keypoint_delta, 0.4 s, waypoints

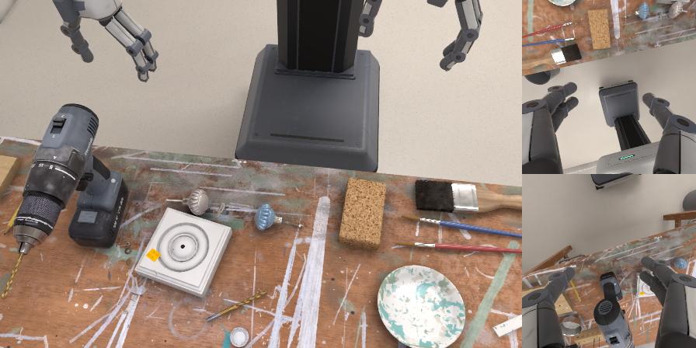R -246 466 505, 5 100 -4, 92 -6 -38, 93, tips 0 -58 146, 12 53 147, -12 53 147. L 172 404 452, -13 99 0, -91 -12 39, 94, tips 0 58 146, 12 -53 147, -12 -53 147. Camera 660, -5 85 53, 100 6 0

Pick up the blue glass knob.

R532516470551504498482490476t500512500i500488500m500488500 L520509489503488509428499488t500489500i500517500m500517500
